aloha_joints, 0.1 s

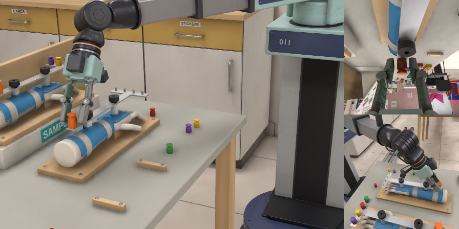R joints 30 88 147 147 23 -62 -43, 828 -361 102, 55 7 -83, -13 99 0, 30. Torso joints 615. Camera 1678 292 516, -84 -41 -37, -43 90 -2
[0.525, 1.544, 0.147, 0.147, 0.394, -1.091, -0.755, 0.31, 0.615]

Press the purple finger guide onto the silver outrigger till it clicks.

[0.529, 1.555, 0.146, 0.146, 0.394, -1.103, -0.755, 0.31, 0.615]
